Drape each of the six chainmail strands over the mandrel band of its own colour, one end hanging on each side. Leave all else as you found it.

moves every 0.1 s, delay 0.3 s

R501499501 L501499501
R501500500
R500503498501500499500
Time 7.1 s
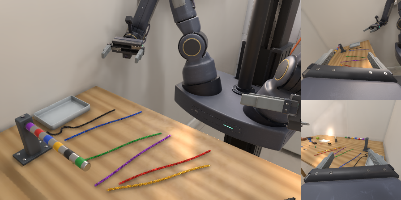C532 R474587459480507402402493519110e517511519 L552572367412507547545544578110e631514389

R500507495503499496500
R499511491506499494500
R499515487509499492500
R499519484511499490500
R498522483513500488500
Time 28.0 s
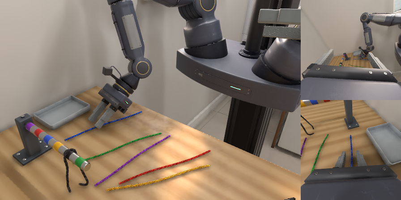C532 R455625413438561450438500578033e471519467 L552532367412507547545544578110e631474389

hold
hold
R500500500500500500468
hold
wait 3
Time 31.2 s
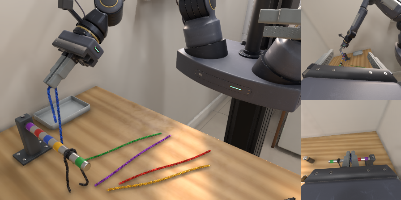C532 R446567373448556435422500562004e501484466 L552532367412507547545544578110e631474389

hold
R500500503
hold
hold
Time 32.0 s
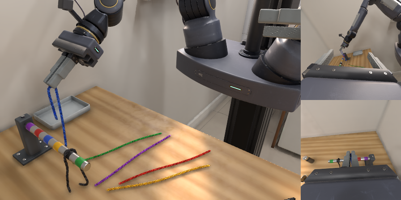C532 R446567373448556435422500563004e500484466 L552532367412507547545544578110e631474389

R495499493
R489499486499500501500
R483500479
R481501477498500501500
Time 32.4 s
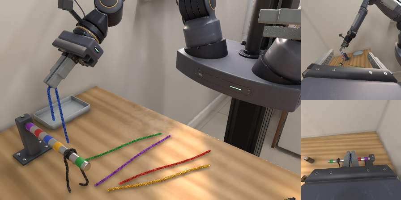C532 R445567372448556435422500563004e501484465 L552532367412507547545544578110e631474389

R483507478
R485515483499500501500
R491523490499500501500e482523490
R496529496e477523497
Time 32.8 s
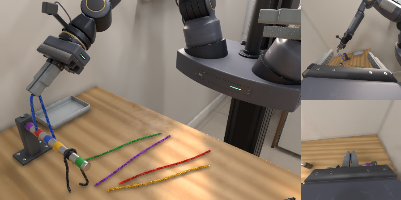C532 R438568364448554434422500562004e500488458 L552532367412507547545544578110e631474389

R500531500e476523500
R500531502e478523500
R501529502
R501524502
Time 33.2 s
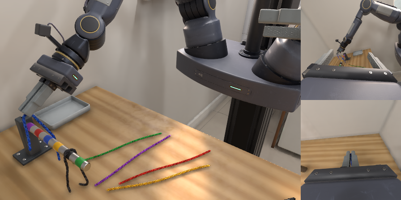C532 R435580360447553434422500563004e491499454 L552532367412507547545544578110e631474389

R501519501
R500514501
R501507501
hold
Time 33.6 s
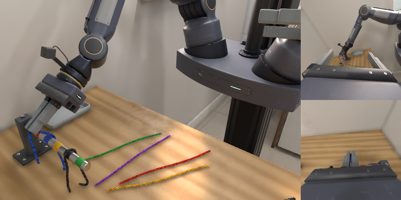C532 R435591360447553434422500563004e485507454 L552532367412507547545544578110e631474389

hold
R500499501
hold
hold
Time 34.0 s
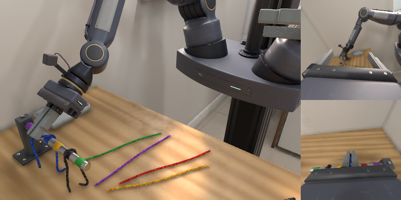C532 R435593360447553434422500562004e484508454 L552532367412507547545544578110e631474389

hold
hold
R500499501500500500528
hold
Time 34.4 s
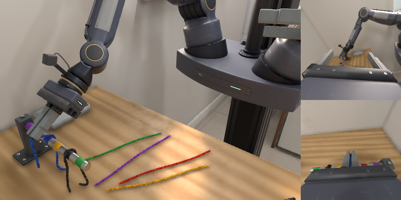C532 R435593360447553434422500562004e484508454 L552532367412507547545544578110e631474389

hold
hold
hold
hold
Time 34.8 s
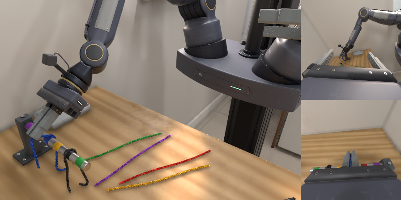C532 R435593360447553434422500562004e484508454 L552532367412507547545544578110e631474389

hold
hold
hold
hold
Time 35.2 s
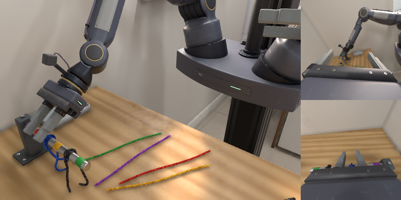C532 R435593360447553434422500562032e484508454 L552532367412507547545544578110e631474389

R502498503
R510492509
R520486515501500500500
R532486520501499499500
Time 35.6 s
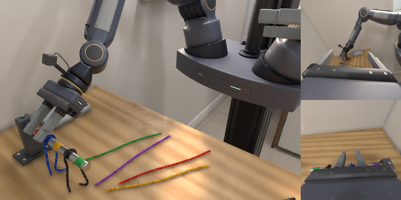C532 R435593360447553434422500562032e484508454 L552532367412507547545544578110e631474389

R541492521502498499500
R546502519502497499500e508485507
R548512516e506494500
R545524513501498499500e500506492
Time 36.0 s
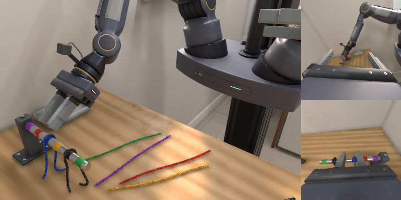C532 R447588367448555434421500561032e487500459 L552532367412507547545544578110e631474389

R540531510501499499500
R539535509501499499500
R538535508
R539535509501499499500
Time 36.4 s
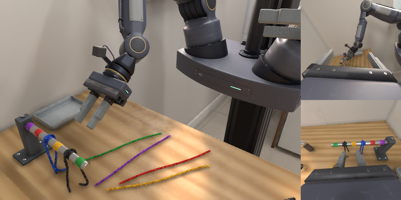C532 R465597373451556434419499559032e488500457 L552532367412507547545544578110e631474389

R537532508
R531527507
R523520506e505517483
R512511504
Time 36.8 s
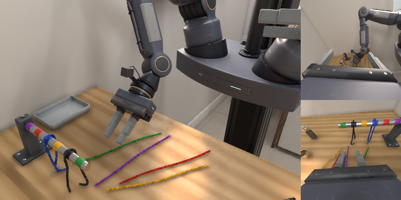C532 R479610375452558434419500558032e487508451 L552532367412507547545544578110e631474389

hold
hold
hold
R500499501
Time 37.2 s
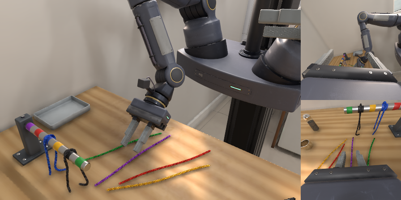C532 R487617377452558434419500558032e488515444 L552532367412507547545544578110e631474389

hold
hold
R500498500
hold
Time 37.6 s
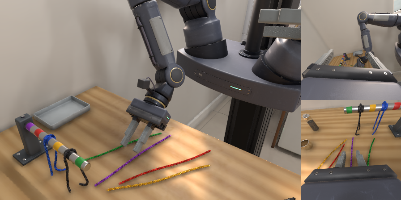C532 R487617377452558434419500558032e488515444 L552532367412507547545544578110e631474389

hold
hold
R497507498
R494515494
R492520492500500499500
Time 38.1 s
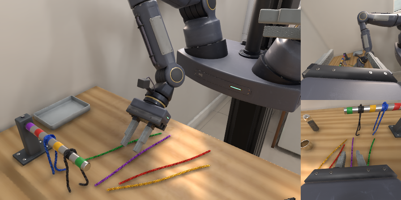C532 R487617377452558434419500558032e488515444 L552532367412507547545544578110e631474389

R493519491
R494515493
R495510495
R498505498
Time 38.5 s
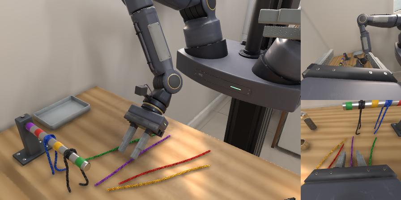C532 R485623374453558434419500558032e487522442 L552532367412507547545544578110e631474389

hold
hold
R500500501500500500468
hold
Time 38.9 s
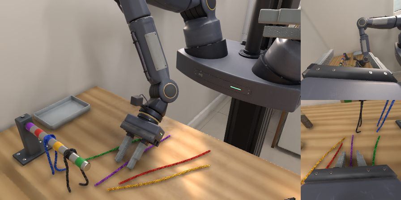C532 R483627372452558434419500558032e486525441 L552532367412507547545544578110e631474389

hold
hold
hold
hold
R501497500
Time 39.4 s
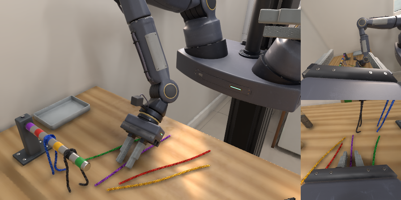C532 R483627372452558434419500558008e486525441 L552532367412507547545544578110e631474389

R501487500
R500473500
R498459502500501500500e508462512
R495450503500502500500e511455517
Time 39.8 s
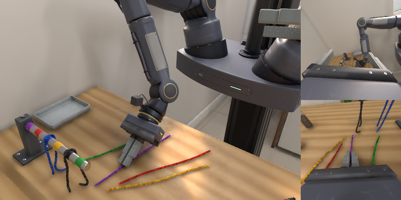C532 R483626372453558434419500558004e486523441 L552532367412507547545544578110e631475389

R490447504500502500500e511454523
R485448505500502500500
R478450506
R472452508500501501500
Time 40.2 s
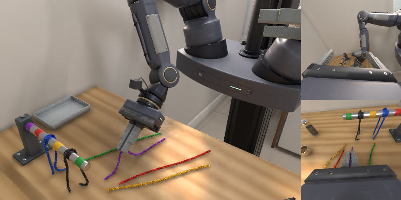C532 R482609372452558435420500560004e490506448 L552532367412507547545544578110e631474389

R465458510499501501500
R461463511
R455467513499501500500
R453473514
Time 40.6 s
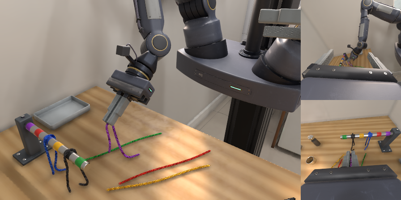C532 R472589374450558436421500561004e493492461 L552532367412507547545544578110e631475389

R451477514499501501500
R450479514
R453480513499500501500
R457481512499500501500
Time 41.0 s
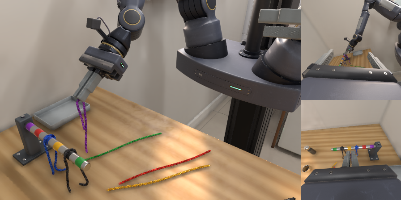C532 R456578379450557435421500562004e492488470 L552532367412507547545544578110e631475389

R466486510
R475489508
R488494505
hold
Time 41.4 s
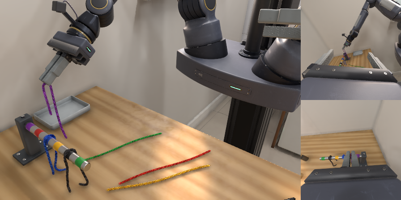C532 R435569384448556435422500562004e490487478 L552532367412507547545544578110e631475389

hold
hold
hold
hold
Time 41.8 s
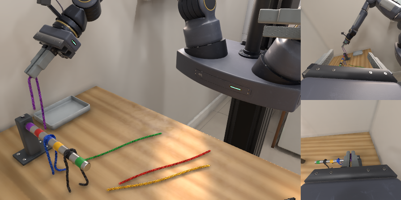C532 R430567385448556435422500562004e490487478 L552532367412507547545544578110e631474389

hold
R501500500
hold
hold
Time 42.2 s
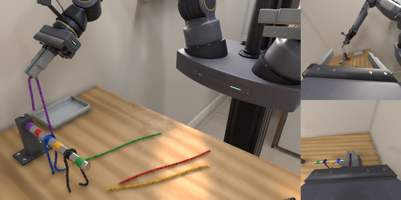C532 R430567385448556435422500562004e490487478 L552532367412507547545544578110e631474389

hold
hold
hold
R495499494499500500500
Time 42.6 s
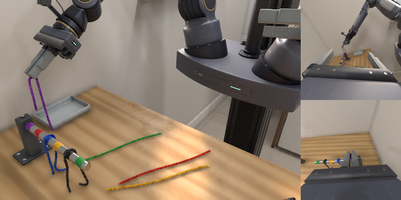C532 R430568385448556435422500562004e490487478 L552532367412507547545544578110e631474389

R488498486499500501500
R483499480499500501500
R482501477499500501500
R483508479498500501500
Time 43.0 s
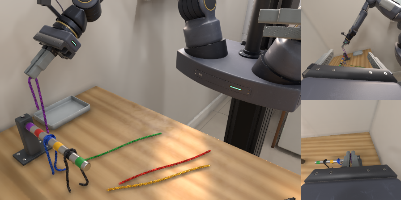C532 R429567384448555435422500562004e490487477 L552532367412507547545544578110e631474389

R486515482
R491523491
R497528497
R500532501e478526503
